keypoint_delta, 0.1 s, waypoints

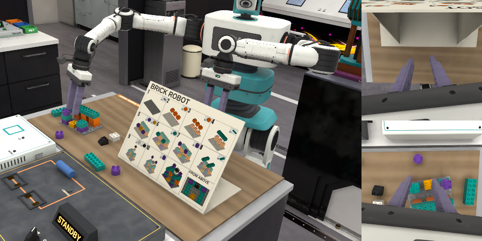R -386 638 1342, -20 97 -14, -58 0 81, 50. L 144 561 1167, -12 98 -17, -81 0 59, 41. Base. Camera 748, 3 44 90, 100 -6 0

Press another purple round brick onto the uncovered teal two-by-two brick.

R556514431521497493491497464 L500500499500500502500500501 B500500500
